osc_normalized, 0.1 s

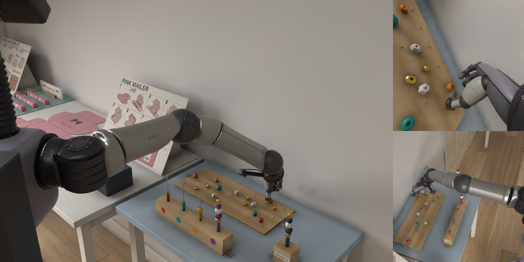R 503 -568 28, 0 0 -100, 98 -22 0, 22, tips 13 15 90, 13 63 92, 5 37 62, -8 34 55. Base. Camera -625 -527 764, 90 16 -41, 17 -99 -1

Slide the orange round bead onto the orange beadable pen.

[-0.003, -0.002, -0.042, 0.000, 0.000, 0.000, 0.62, 0.000, 0.000, 0.000, 0.000, 0.000, 0.000, 0.000, 0.000, 0.000, 0.000, 0.000, 0.000, 0.000, 0.000, 0.000]
